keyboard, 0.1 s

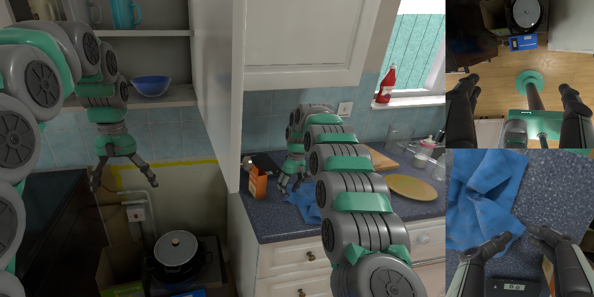R 263 563 739, -2 100 -1, -90 -2 -43, 24, tips 0 -21 145, 12 20 146, -12 20 146. L -255 360 501, 0 100 0, 100 0 7, 126, tips 0 75 145, 12 -74 147, -12 -74 147. Camera 1521, 0 46 89, 100 0 0

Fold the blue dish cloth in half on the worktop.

R> a2 f7 w2 z2
